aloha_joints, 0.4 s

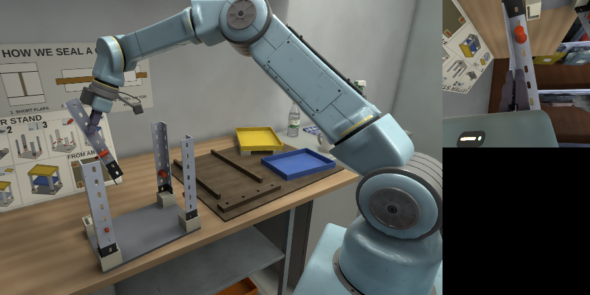R joints 11 46 31 66 -19 65 -81, 726 120 267, 22 39 -90, -94 33 -9, 2. Torso joints 579. Base. Camera 90 480 480, 52 -77 -38, -83 -56 -1
[0.190, 0.809, 0.536, 1.147, -0.331, 1.129, -1.409, 0.03, 0.579, 0.000, 0.000, 0.000]

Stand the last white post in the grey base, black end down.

[0.318, 0.867, 0.735, 1.319, -0.087, 0.861, -1.439, 0.00, 0.579, 0.000, 0.000, 0.000]
